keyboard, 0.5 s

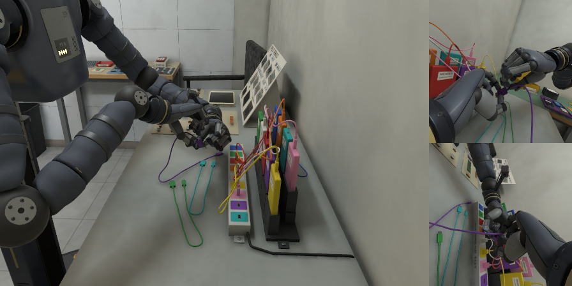R -36 367 776, 55 83 3, 42 -31 85, 2, tips 18 34 104, 18 60 105, 6 43 73, -10 40 65, -21 39 59. L -33 389 771, -44 35 -83, -68 47 56, 4, tips 16 -34 106, 18 -61 108, 6 -45 63, -10 -43 56, -22 -42 51. Base. Camera 1265, 0 44 90, 100 -1 0

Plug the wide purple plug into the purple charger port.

R> a1 f1 w1 x2 thumb 1 6 1 index 1 -6 2 middle 1 0 0 little -1 0 0 L> x4
